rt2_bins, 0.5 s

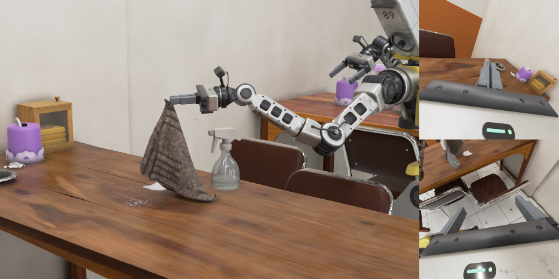R 330 -7 284, 34 76 -55, 93 -34 10, 110. L 363 839 287, 61 79 -5, 79 -59 18, 2. Camera -1032 2164 583, 67 -71 -21, -73 -69 0

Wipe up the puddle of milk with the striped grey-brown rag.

0 128 128 128 128 128 128 0 190 114 105 91 134 149 252
